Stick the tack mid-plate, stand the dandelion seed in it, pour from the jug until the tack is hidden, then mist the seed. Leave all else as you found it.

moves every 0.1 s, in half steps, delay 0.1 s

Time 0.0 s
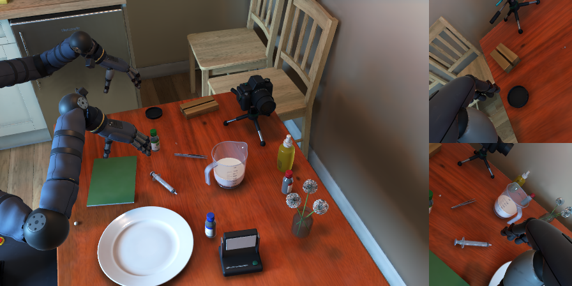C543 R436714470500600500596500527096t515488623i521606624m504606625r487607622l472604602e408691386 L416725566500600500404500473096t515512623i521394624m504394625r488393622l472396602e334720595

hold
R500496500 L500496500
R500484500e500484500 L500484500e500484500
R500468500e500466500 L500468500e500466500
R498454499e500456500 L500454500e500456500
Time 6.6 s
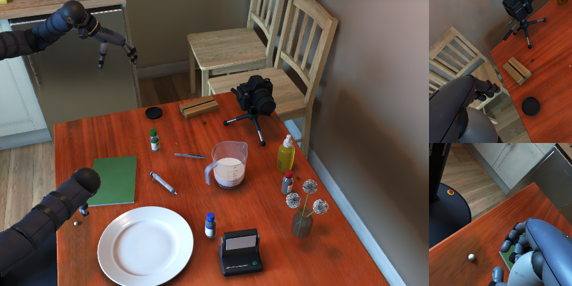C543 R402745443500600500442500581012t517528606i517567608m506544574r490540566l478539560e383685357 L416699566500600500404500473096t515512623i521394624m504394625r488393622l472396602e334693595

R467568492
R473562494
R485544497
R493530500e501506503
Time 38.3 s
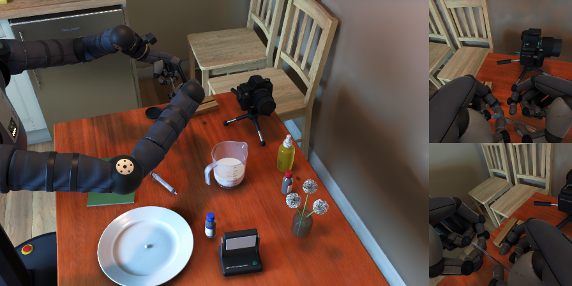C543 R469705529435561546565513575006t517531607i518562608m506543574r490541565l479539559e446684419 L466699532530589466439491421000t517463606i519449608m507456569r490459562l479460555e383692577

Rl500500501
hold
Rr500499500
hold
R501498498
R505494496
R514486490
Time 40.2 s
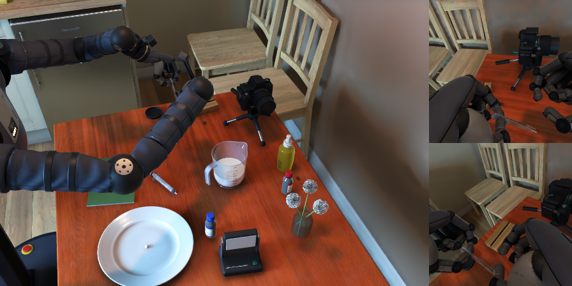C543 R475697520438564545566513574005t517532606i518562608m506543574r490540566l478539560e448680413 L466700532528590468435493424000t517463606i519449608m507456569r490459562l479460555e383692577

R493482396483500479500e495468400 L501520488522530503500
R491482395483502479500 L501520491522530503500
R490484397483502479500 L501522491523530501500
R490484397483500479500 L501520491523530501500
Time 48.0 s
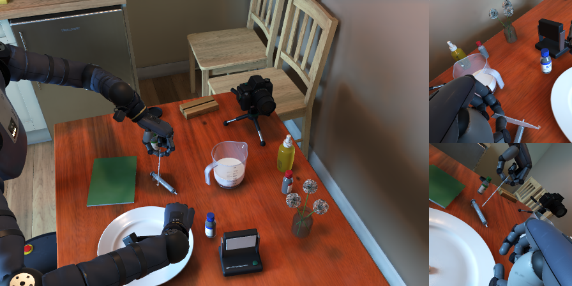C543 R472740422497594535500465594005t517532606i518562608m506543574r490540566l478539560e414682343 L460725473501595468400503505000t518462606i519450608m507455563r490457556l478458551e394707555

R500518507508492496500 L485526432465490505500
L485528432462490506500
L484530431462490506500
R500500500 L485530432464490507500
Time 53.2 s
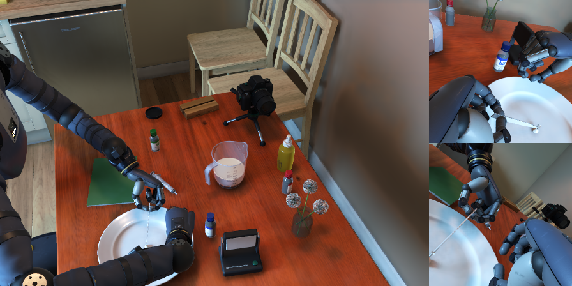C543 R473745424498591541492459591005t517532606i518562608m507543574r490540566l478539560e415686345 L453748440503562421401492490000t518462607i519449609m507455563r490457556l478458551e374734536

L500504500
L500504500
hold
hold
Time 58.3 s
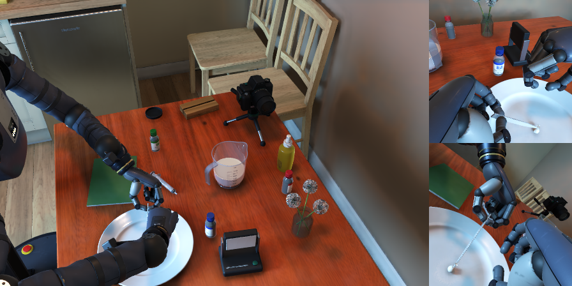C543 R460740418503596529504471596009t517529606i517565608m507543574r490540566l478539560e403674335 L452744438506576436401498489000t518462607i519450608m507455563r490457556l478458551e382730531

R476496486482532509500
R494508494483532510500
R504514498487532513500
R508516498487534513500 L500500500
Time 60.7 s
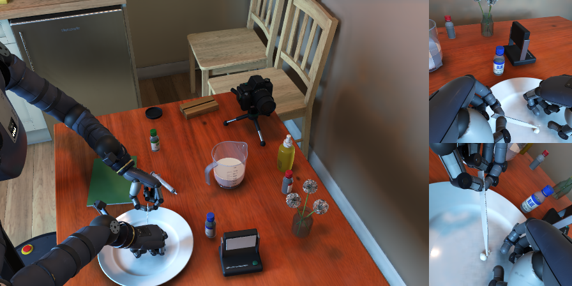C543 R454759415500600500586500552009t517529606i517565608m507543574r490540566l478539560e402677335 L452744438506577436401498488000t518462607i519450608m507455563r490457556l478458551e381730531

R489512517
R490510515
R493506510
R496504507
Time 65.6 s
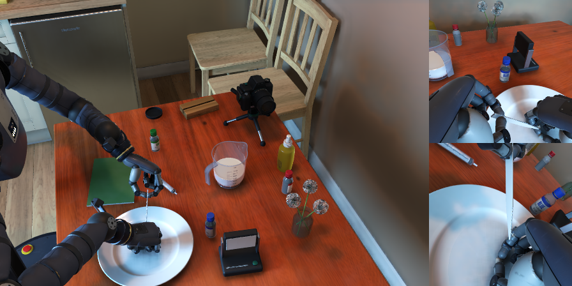C543 R452761419500600500586500552000t517534606i519556608m507543569r490541561l479540555e404680337 L453736443506577436401498489000t518462607i519449608m507455563r490457556l478458551e384728535

R500486500 L501496520
R499482502 L500494522
L499494519
R500500500 L502496516
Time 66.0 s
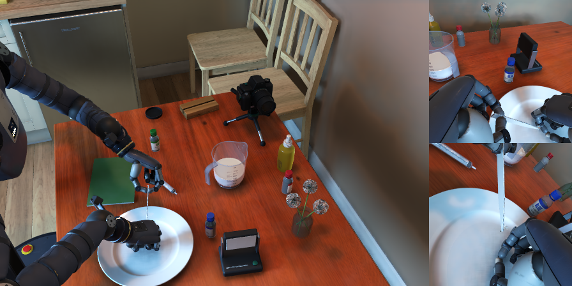C543 R451759419500600500586500552000t517534606i518556608m507543569r490541561l479540555e404679336 L453734447506576436401498489000t518462607i519449608m507455563r490457556l478458551e383727538

R501510498
R501514498
R501512498
R500508500
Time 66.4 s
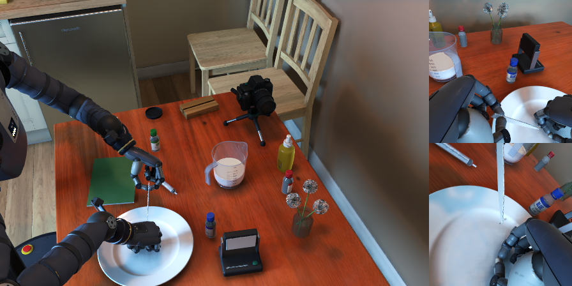C543 R452761419500600500586500552000t517534606i518556608m507543569r490541561l479540555e404680336 L453734449506577436401498489000t518462607i519449608m507455563r490457556l478458551e383727540

hold
R497502501
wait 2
Rt500501500i500498499
Rt500499500i500499500
Rt500498500i500502500
Rt500497500i500503500
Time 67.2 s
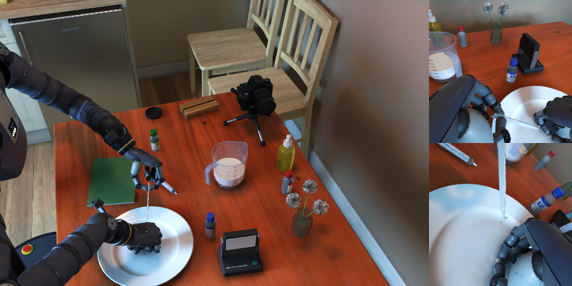C543 R452761419500600500586500552001t517534606i519556608m507543569r490541561l479540555e404680337 L453734449506577436401498489000t518462607i519449608m507455563r490457556l478458551e383727540

Rt500496500i499505500
Rt500496500i499508500m500500501r500500501l500500501
Rt500499500i499508500m500500502r500500502l500500502
Ri499506500r500500504
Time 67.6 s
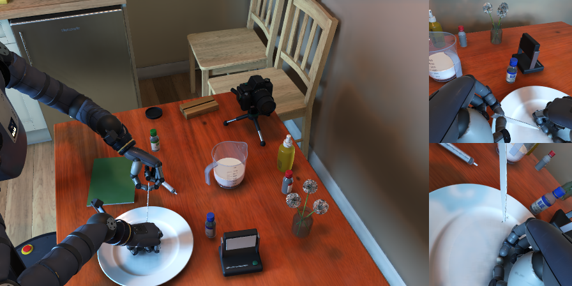C543 R451761419500600500586500552007t517530606i518562608m507543569r490541561l479540556e404680337 L453734449506577436401498489000t518462607i519449608m507455563r490457556l478458551e383727540

Ri499504500m500500504r500499503l500500502
Rr500500502
Rt500502499i500499500r500500501l501499502
Rt501504498i501495499m500500499r500500499l501499500
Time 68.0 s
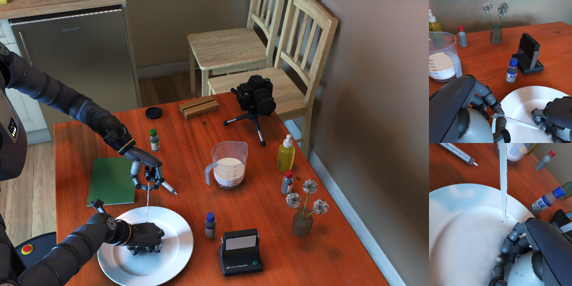C543 R451761419500600500586500552009t517531606i517566607m507543573r490540565l478540558e404680337 L453734449506577436401498489000t518462607i519449608m507455563r490457556l478458551e383727540

Rt501507497i501492497m500500497r500500497l500500498
R500496500t501508497i501492497l500500497
R500490500t500496502i500502502m500500502r500500502l500500502
R497486498i499504503m500500502r500500502l500500502
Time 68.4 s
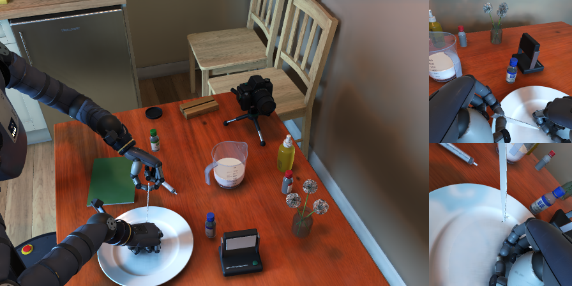C543 R451761419500600500586500552000t518537604i519558605m507543570r490540562l479540556e404680337 L453734449506577436401498489000t518462607i519449608m507455563r490457556l478458551e383727540

R487486494l500500502
R481490489m499501502r500500501l500500501
R478498490
R481506492
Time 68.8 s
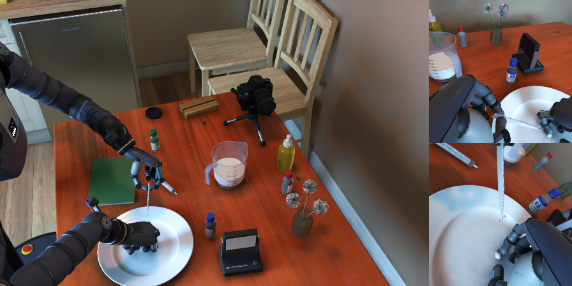C543 R449759417500600500586500551008t518530607i518563608m506543573r490540565l478540559e402678335 L453734449506577436401498489000t518462607i519449608m507455563r490457556l478458551e383727540

R491510496
R498512499
R500508500
R500508500
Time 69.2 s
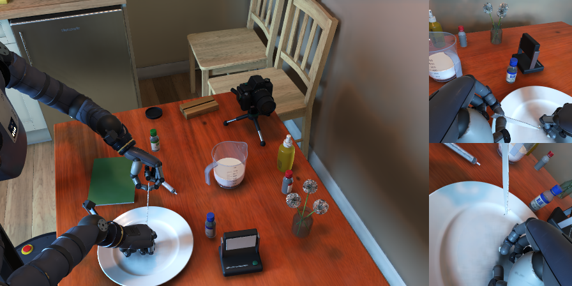C543 R447760416500600500586500552008t518530607i518563607m506544574r490540566l478540559e401677334 L453734449506577436401498489000t518462607i519449608m507455563r490457556l478458551e383727540

hold
Ri500501502
hold
Ri499502502
hold
Ri499503503
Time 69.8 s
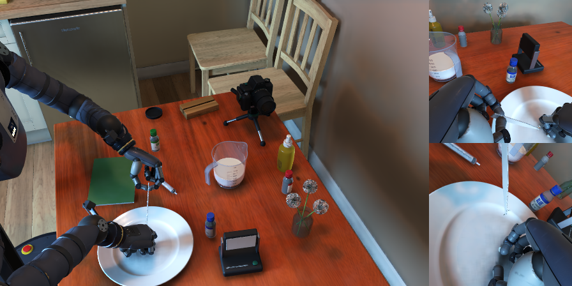C543 R447760416501600500586499552007t518530607i518562607m506544574r490540566l478540559e401677335 L453734449506577436401498489000t518462607i519449608m507455563r490457556l478458551e383727540

R498506499
R498502499
R500498500i499503503
R502494501i499503502
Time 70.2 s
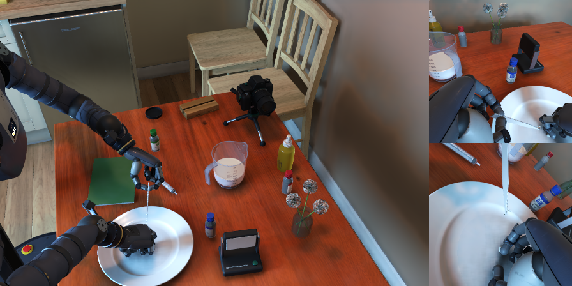C543 R447760416501600500586499552008t518530607i518563608m506544574r490540566l478540559e401677334 L453734449506577436401498489000t518462607i519449608m507455563r490457556l478458551e383727540

R503490502
R506490502
R503492502i500499499
R502496501i501498498
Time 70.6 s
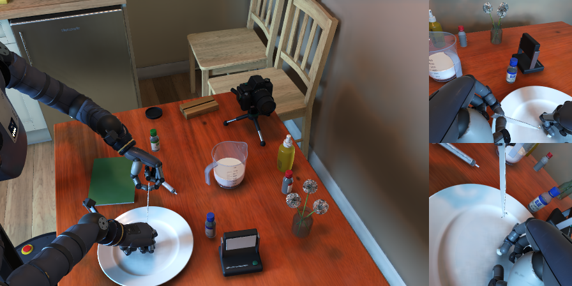C543 R448758417500600500586500552009t518530607i517566610m506544574r490540566l478540559e401677334 L453734449506577436401498488000t518462607i519449608m507455563r490457556l478458551e383727540

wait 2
Ri500499500
hold
R500502500
R503506499
R501508498
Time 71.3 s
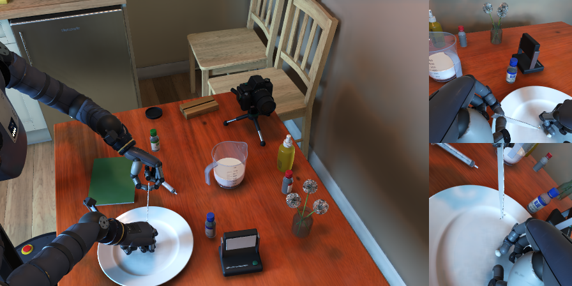C543 R448758417500600500586500552009t518530607i518564608m506544574r490540566l478540559e401677334 L453734449506577436401498489000t518462607i519449608m507455563r490457556l478458551e383727540

R501508498
R500508500
R500508500
R498506499
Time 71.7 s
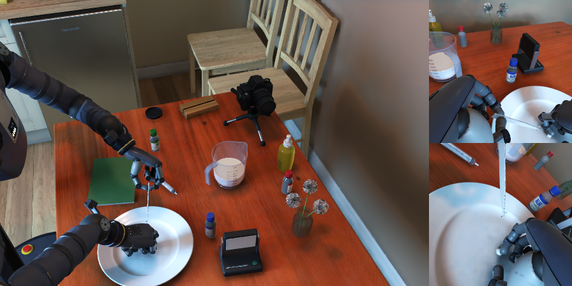C543 R448759417500600500586500552008t518530607i518564608m506544574r490540566l478540559e402678335 L453734449506577436401498489000t518462607i519449608m507455563r490457556l478458551e383727540

R498506499
hold
Ri499500501
hold
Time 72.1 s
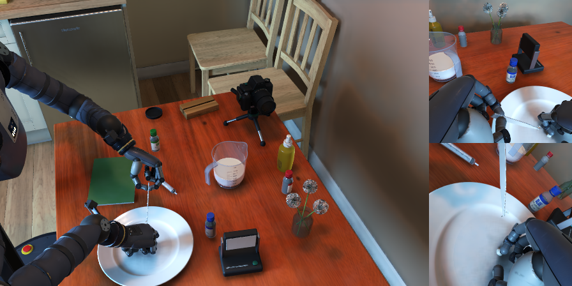C543 R448760417501600500586499552008t518530607i518563607m506544574r490540566l478540559e402678335 L453734449506577436401498489000t518462607i519449608m507455563r490457556l478458551e383727540

hold
R498502499
R498498499i499501502
R502494501
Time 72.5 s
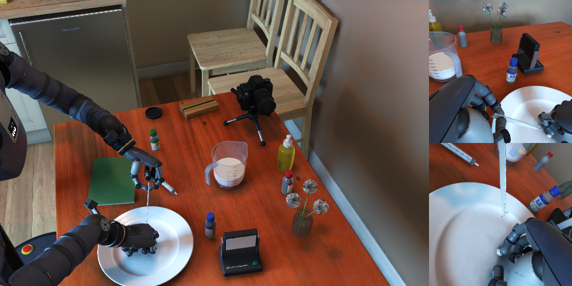C543 R448760417500600500586500552008t518530607i518563608m506544574r490540566l478540559e402678335 L453734449506577436401498489000t518462607i519449608m507455563r490457556l478458551e383727540

R507492504
R514496512
R517502514i500499499
R513512509
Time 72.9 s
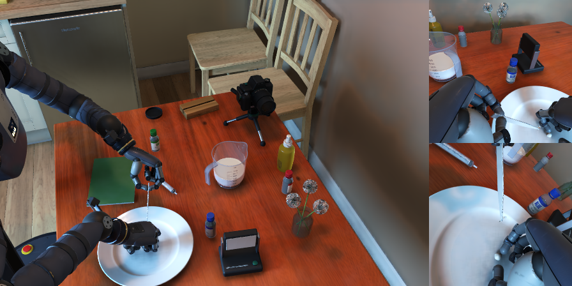C543 R450759418500600500586500552009t518530607i517564609m506544574r490540566l478540559e402678335 L453734449506577436401498488000t518462607i519449608m507455563r490457556l478458551e383727540

R507516504
R505512503
R507506504
R507502504
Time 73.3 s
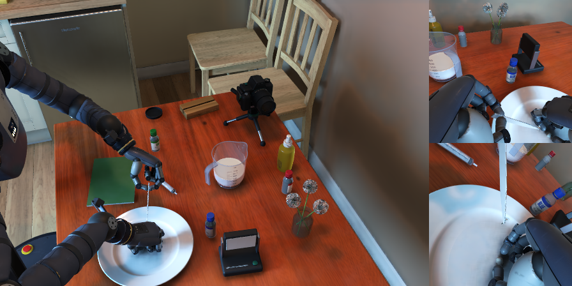C543 R452761419500600500586500552008t518530607i518563608m506544574r490540566l478540559e404681337 L453734449506577436401498489000t518462607i519449608m507455563r490457556l478458551e383727540

hold
R502500501
Ri500501500
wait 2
R502500501
hold
R502500501t500501499
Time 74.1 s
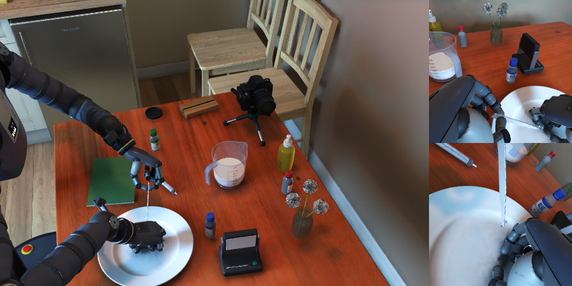C543 R453761420500600500586500552009t518530607i518564608m506544574r490540566l478540559e405682337 L453734449506577436401498489000t518462607i519449608m507455563r490457556l478458551e383727540

hold
hold
R500500500
R497498498
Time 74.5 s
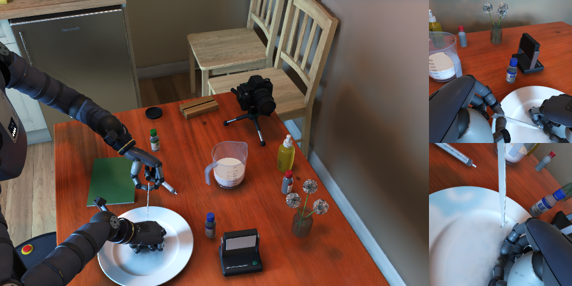C543 R453761420500600500586500552008t518531606i518564607m506544574r490540566l478540559e405682338 L453734449506577436401498489000t518462607i519449608m507455563r490457556l478458551e383727540

R495492497
R495480497
R501464498499498502500
R509450497496494502500
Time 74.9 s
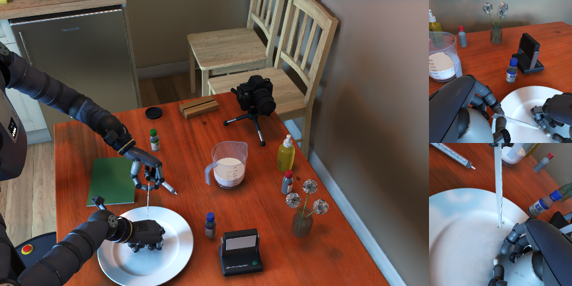C543 R452758419500600500586500552008t518531606i518564608m506544574r490540566l478540559e404680337 L453734449506577436401498489000t518462607i519449608m507455563r490457556l478458551e383727540

R527430492493486503500
R542410488492476504500
R548400486491472506500
R547400488491472506500
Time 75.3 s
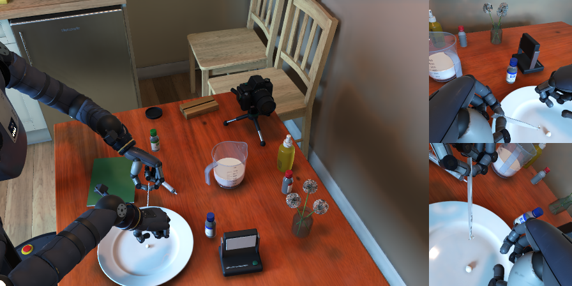C543 R459742417498600495578505562008t518531606i518564608m506544574r490540566l478540559e404674335 L453734449506577436401498489000t518462607i519449608m507455563r490457556l478458551e383727540

R543408493494470508500
R540418498498470506500
R538432504502470504500e527490513
R537444510505468503500
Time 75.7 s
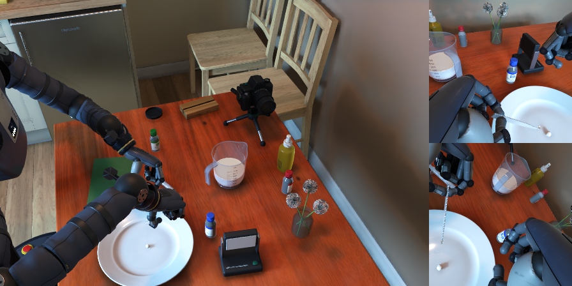C543 R468723416496599491563510577008t518531606i518564608m506544574r490540566l478540559e407672337 L453734449506577436401498488000t518462607i519449608m507455563r490457556l478458551e383727540

R533454515511468502500
R530466523516468501500
R530474527519468501500
R529480529521468502500
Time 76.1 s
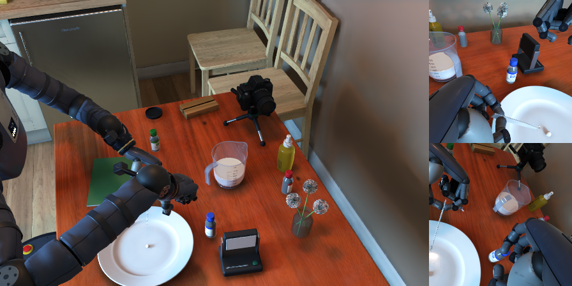C543 R474714420495600497545505589008t518531606i518564608m506544574r490540566l478540559e414671341 L453734449506577436401498488000t518462607i519449608m507455563r490457556l478458551e383727540

R528482531523468501500
R528484531522468500500
R525486527522470500500
R522492525522470500500
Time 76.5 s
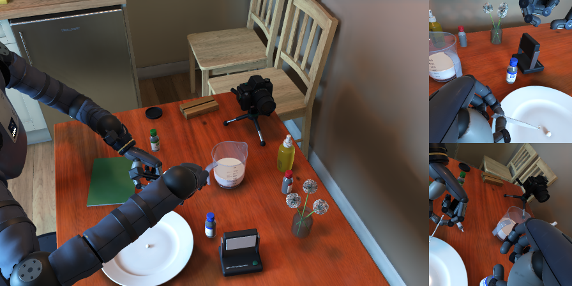C543 R481710428493599514519488597008t518531606i518564608m506544574r490540566l478540559e421675347 L453734449506577436401498488000t518462607i519449608m507455563r490457556l478458551e383727540

R516506516526474498500 L498500492502500501500
R509522508527478496500 L498502482503500499500
R499542497528482495500 L498506467506500499500
R491558489532486492500 L496510459506500499500
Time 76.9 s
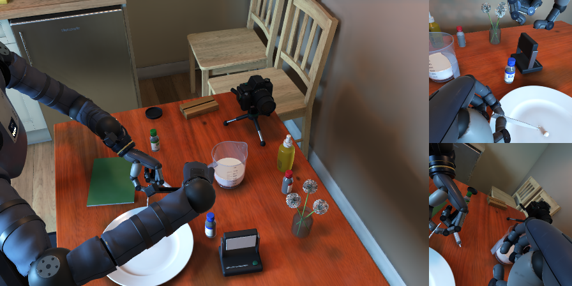C543 R484712431490595530501470595008t518531606i518564608m506544574r490540566l478540559e425680353 L453734446506577437401498488000t518462607i519449608m507455563r490457556l478458551e384727538

R482576476534492492500 L496510456506500499500
R474590468536494490500 L497512462506500499500
R469600464536496490500 L498516474
R469602464536498490500 L500518490
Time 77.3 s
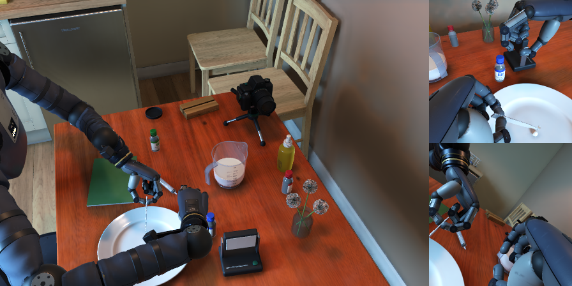C543 R480729427493584553493446584008t518531606i518564608m506544574r490540566l478540559e419690350 L452737438506580440401499489000t518462607i519449608m507455563r490457556l478458551e386727530

R473584472530498491500e469562510 L498514499
R480560479522498493500e476556518 L499510502
R490532491 L501506503
R497512498503500499500
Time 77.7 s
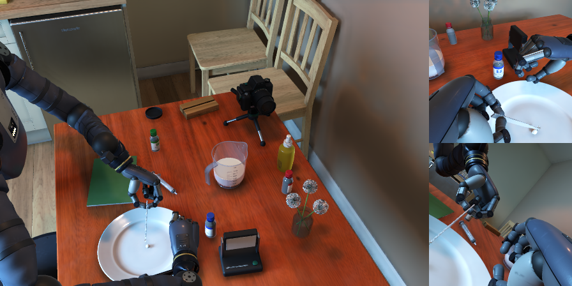C543 R475744421496572569489431571008t518531606i518564608m506544574r490540566l478540559e412703351 L452740437506580440401499488000t518462607i519449608m507455563r490457556l478458551e385728529

L500500500
hold
hold
L503504499
L504508501
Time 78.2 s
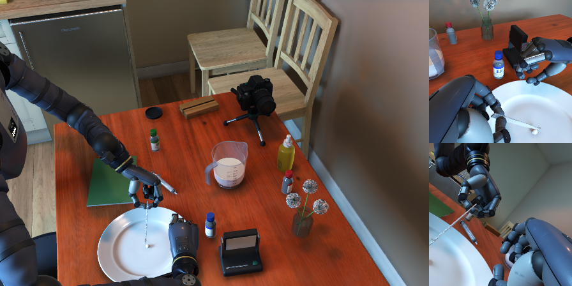C543 R475745421496572569489431571008t518531606i518564608m506544574r490540566l478540559e411704352 L453740437506580440401499488000t518462607i519449608m507455563r490457556l478458551e385728529

L504510501
L502508501
L500506500
L499506502
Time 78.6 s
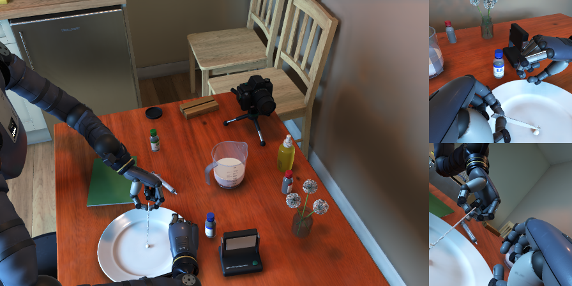C543 R475745421496572569489431571008t518531606i518564608m506544574r490540566l478540559e411704352 L453742437506580440401499489000t518462607i519449608m507455563r490457556l478458551e384729529

L499506502
L501506503
L501504503
L499504502
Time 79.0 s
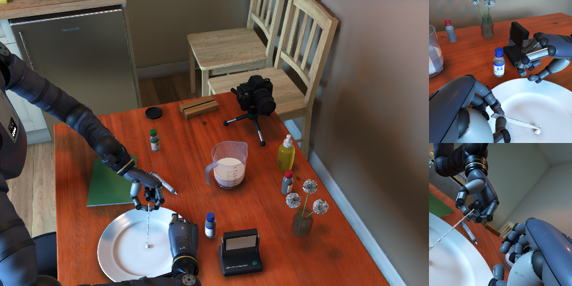C543 R475745421496572569489431571008t518531606i518564608m506544574r490540566l478540559e411704352 L453743437506580440401499488000t518462607i519450608m507455563r490457556l478458551e384729529

hold
hold
hold
L500498500
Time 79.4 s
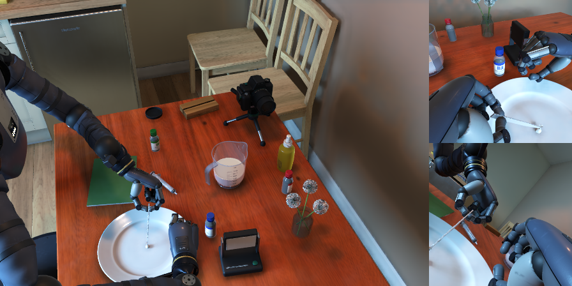C543 R475745421496572569489431571008t518531606i518564608m506544574r490540566l478540559e411704352 L453744438506580440401499488000t518462607i519450608m507455563r490457556l478458551e383729529

hold
L501494498e508494503
L501494498
L500494500
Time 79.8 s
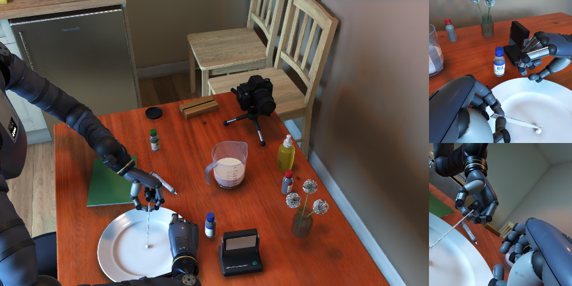C543 R475745421496572569489431571008t518531606i518564608m506544574r490540566l478540559e411704352 L453743437506580440401499488000t518462607i519450608m507455563r490457556l478458551e384729529

hold
hold
hold
R496502499495504504500t500498500i500501500e490502493 L500496500
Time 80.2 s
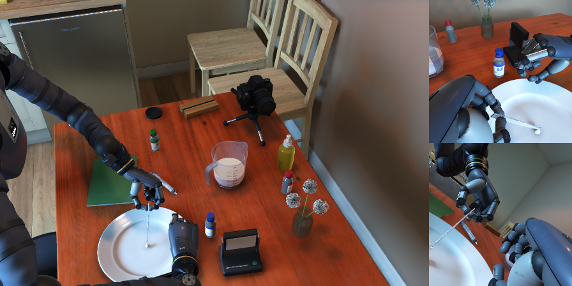C543 R475745421496572569489431571008t518531606i518564608m506544574r490540566l478540559e411704352 L453743437506580440401499488000t518462607i519450608m507455563r490457556l478458551e385728529

R489506498489508509500 L498492499
R483508496483514515500t500498501e472488474 L498488499
R479510495478520519500 L498486499
R476512496475522522500
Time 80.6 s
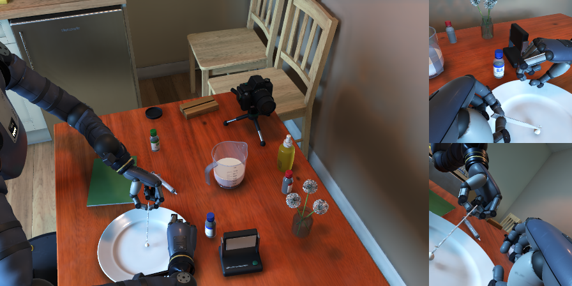C543 R473746421495577564497436577010t518529606i518565608m506544574r490540566l478540559e408703349 L453741437506580440401499488000t518462607i519450608m507455563r490457556l478458551e385728529

R476514496475520522500 L497500501
R477512494475520522500 L497508501
R477512494475522522500 L498512499
R479512495477522520500 L500512500
